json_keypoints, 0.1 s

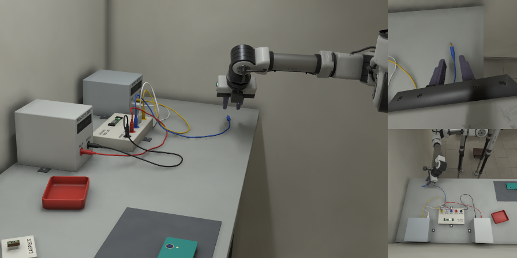R 693 -375 66, 25 -58 -78, -92 -40 1, 30. Camera 303 1064 524, 31 -89 -34, -93 -35 6
{"arm": {"points": [663.1, -305.6, 158.9, 715.6, -365.4, 65.6, 669.5, -385.3, 66.0]}}

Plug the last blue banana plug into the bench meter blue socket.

{"arm": {"points": [668.8, -321.2, 142.9, 721.2, -381.0, 49.6, 675.1, -400.9, 50.0]}}
